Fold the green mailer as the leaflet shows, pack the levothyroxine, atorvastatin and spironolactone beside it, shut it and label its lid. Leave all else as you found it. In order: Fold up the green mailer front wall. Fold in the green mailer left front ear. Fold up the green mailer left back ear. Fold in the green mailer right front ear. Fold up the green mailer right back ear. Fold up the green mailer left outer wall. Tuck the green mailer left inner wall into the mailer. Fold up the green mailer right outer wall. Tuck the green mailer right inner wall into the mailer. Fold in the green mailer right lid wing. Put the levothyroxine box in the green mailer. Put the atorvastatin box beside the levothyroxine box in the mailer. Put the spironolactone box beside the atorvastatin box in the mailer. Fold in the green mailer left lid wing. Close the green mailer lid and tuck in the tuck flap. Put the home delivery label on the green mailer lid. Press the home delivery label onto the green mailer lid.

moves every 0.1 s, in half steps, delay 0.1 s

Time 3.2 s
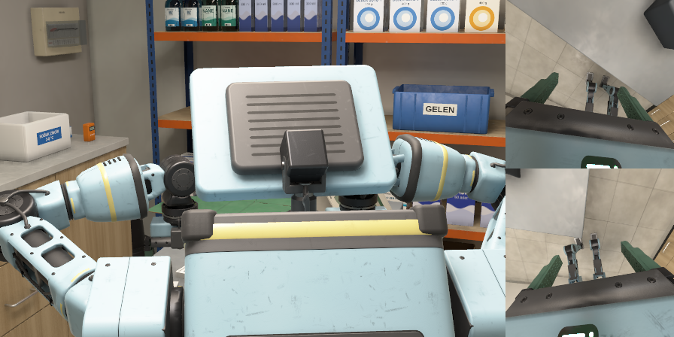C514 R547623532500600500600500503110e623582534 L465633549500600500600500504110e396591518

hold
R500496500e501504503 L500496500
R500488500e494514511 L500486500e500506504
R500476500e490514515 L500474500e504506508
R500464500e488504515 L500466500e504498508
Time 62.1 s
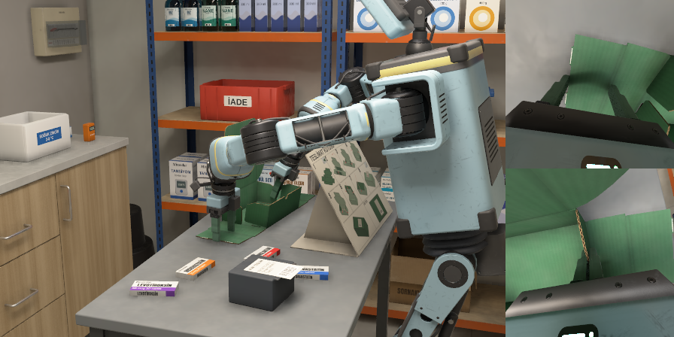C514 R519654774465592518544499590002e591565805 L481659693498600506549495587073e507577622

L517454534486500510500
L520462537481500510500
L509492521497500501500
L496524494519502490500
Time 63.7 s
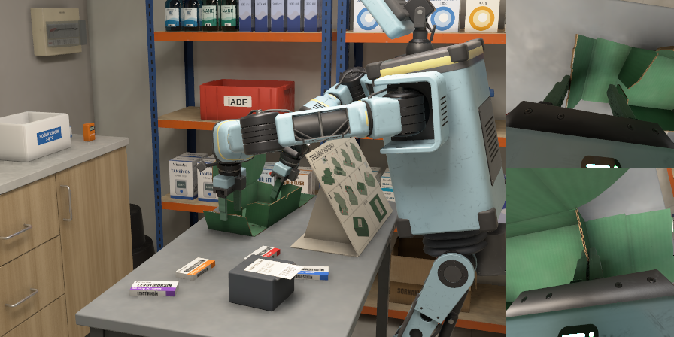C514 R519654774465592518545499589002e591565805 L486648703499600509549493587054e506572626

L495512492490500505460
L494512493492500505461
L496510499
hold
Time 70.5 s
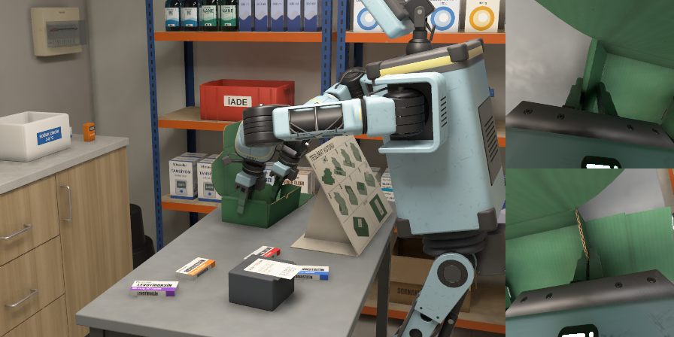C514 R519654774466592518545499589002e590565805 L494652723478597513547499588024e507572643

R502522501 L497508497497500501490
L497508497497500501490
L499508497497502501490
L498508499497502501490
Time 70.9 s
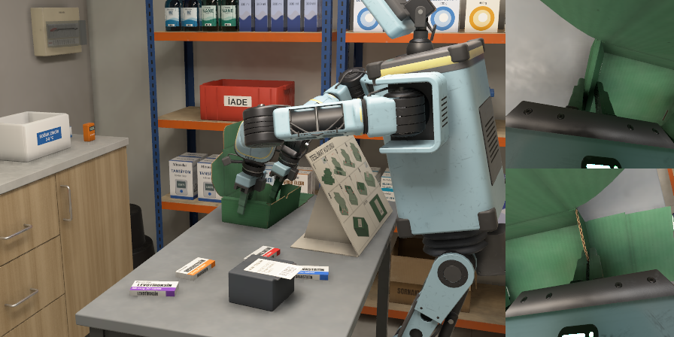C514 R519654774466592518545499589002e590565805 L494652722477597513547499588019e507572643

L500508500498502499491
L499508502498502499491
L499508502498500499492
L501508503500502500493
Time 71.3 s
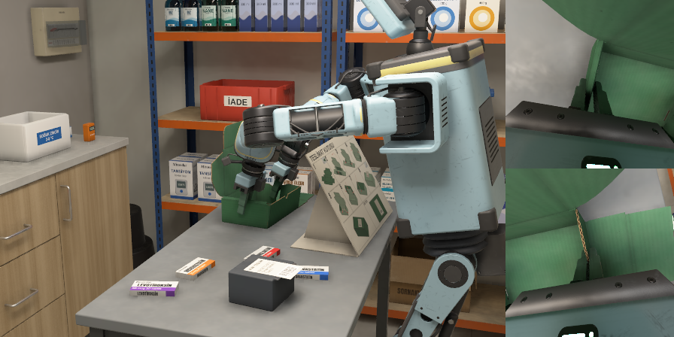C514 R519654774466592518545499589002e590565805 L494652722477597512547500588014e507572643

L501508503500502500493
L500506504498502499493
L502506505498502499494
L502506505498502499494
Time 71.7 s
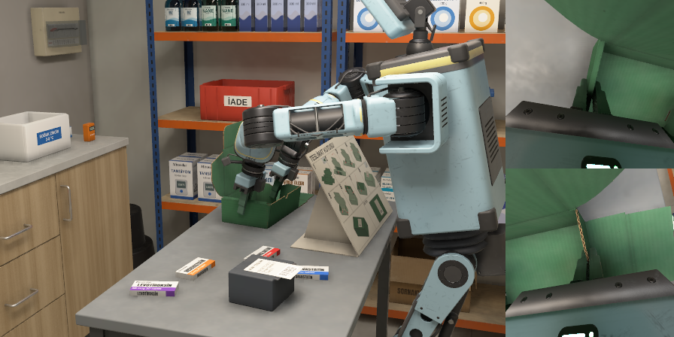C514 R519654774466592518545499589002e590565805 L494652722477596512547500588011e507572643

L502506505498500499495
L504506508
Le502496507
L504506508
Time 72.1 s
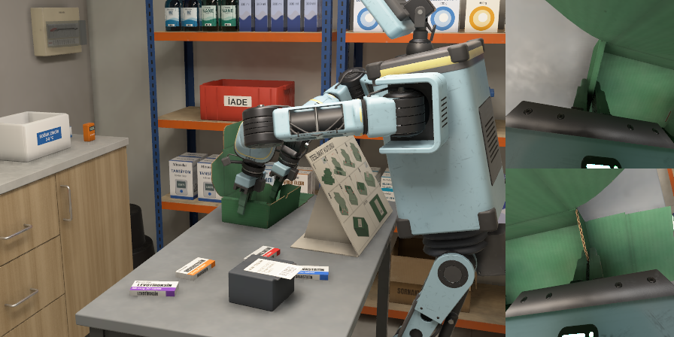C514 R519654774466592518545499589002e590565805 L494652721476596512547500588010e507572643

hold
hold
hold
hold
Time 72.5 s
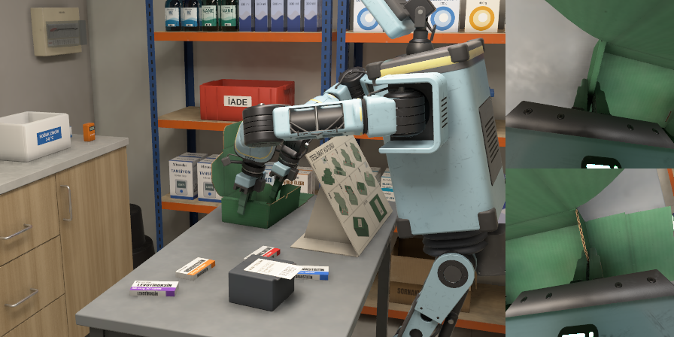C514 R519654774466592518545499589002e590565805 L494652721476596512547501588009e507571643

hold
hold
L504506508501502498515
L502504507
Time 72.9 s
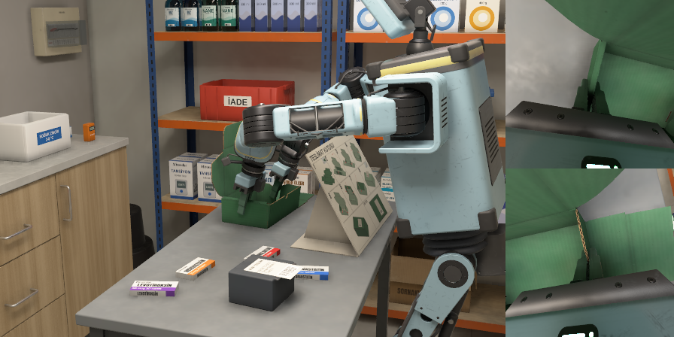C514 R519654774466592518545499589002e590565805 L494652721476596512547500588009e507571643

hold
L496510500
L496524500
L496536499
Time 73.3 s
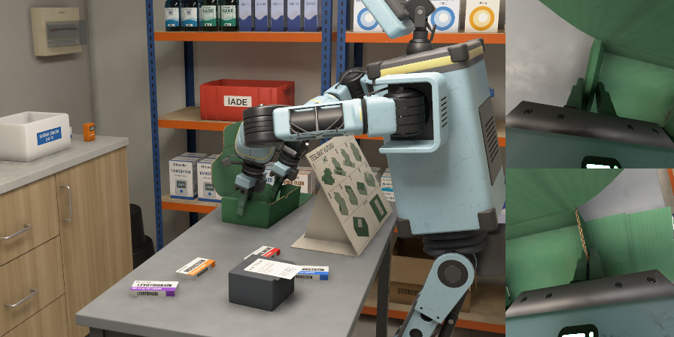C514 R519654774466592518545499589002e590565805 L494654722477597513548500588024e507573644

L496536499499500502476
L494522498503500510500
L491508496507500515500
L492504499507500511500
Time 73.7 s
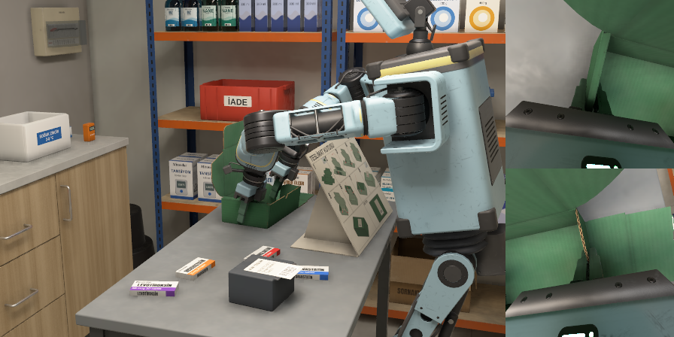C514 R519654774466592518545499589002e590565805 L493659722471595515548500588009e508575643

hold
hold
hold
hold
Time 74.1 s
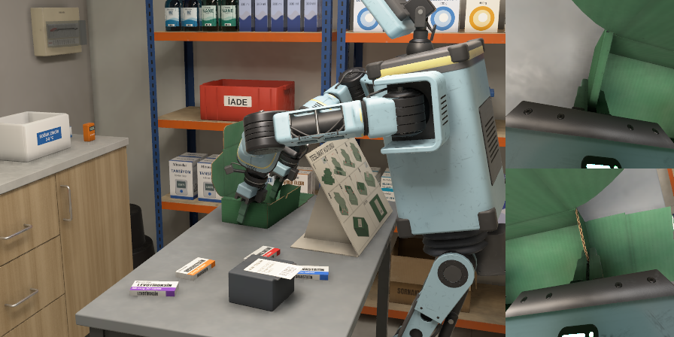C514 R519654774466592518545499589002e590565805 L493659722470594515547501588008e508575643

R502522501499500497512 L497506501
R500514500 L500508500
R497470503494502487500
R492410504489504479516
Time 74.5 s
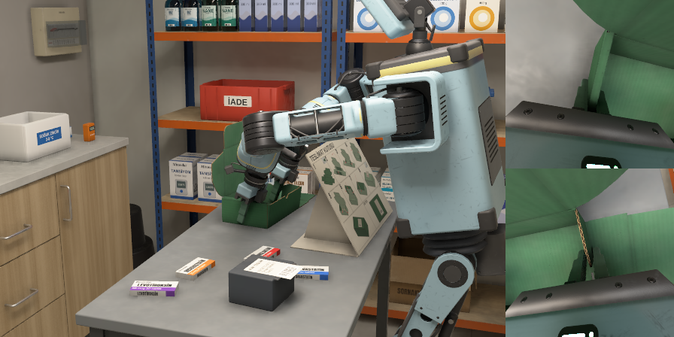C514 R519656774468593517545499589014e590566805 L493659722471594516548500588008e508575642

R509398488484502475500
R532424465483500472540
R554458435484500468540
R570486409484500468528
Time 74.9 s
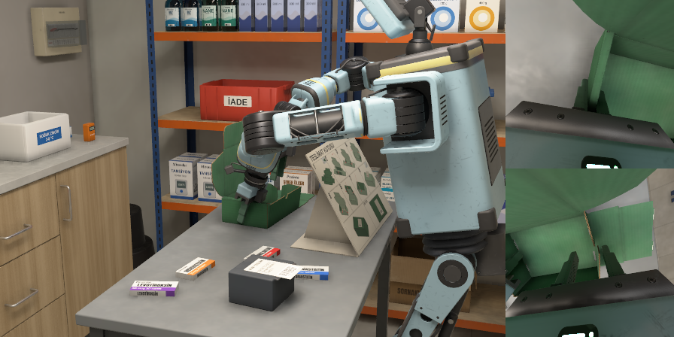C514 R523636769487599506547500589052e591556805 L493659722470594516548500588008e508575642

R585504393484500468500e479502482
R588514396487500472500e478508479
R565538430492500482500e484522486
R533558470
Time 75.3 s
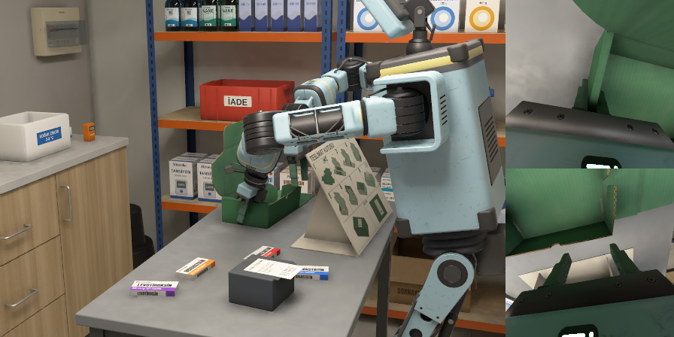C514 R541637747508600496546499589072e587555802 L493659722470594516548500588008e508575642

R498548499
R471526515
R463510520
R466504517
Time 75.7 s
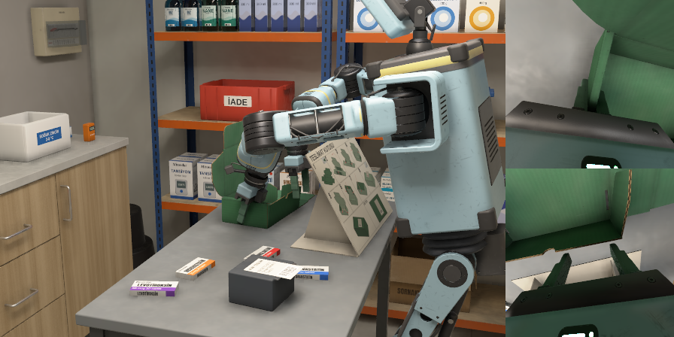C514 R539645747510599495547499589072e585561800 L493659722470594516548500588008e508575642

R479502509
R490502505
hold
hold
L494506504510502514507
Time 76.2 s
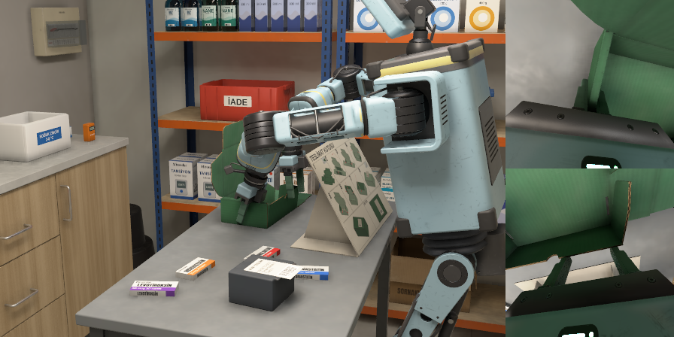C514 R536646749510599495546500589072e584562799 L493659721470594515546501589008e508575642

L486506508515500527500e500506494
L489518507512500524500
L492530505
L493534502
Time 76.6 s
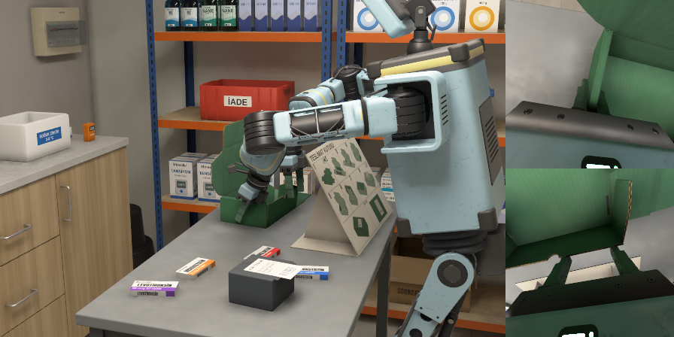C514 R536645749510599495546500589072e584562799 L492658722462590520546500589009e508576642

hold
hold
L496530500504500508510
L496530500504500508505
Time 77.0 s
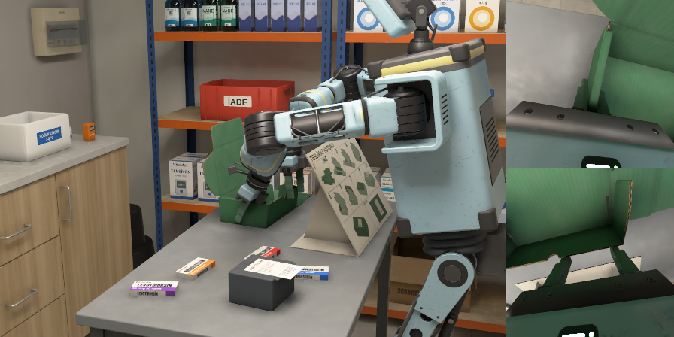C514 R536646749510599495546500589072e584562799 L491659722461590520546500589009e508576642

hold
hold
L494530498
hold
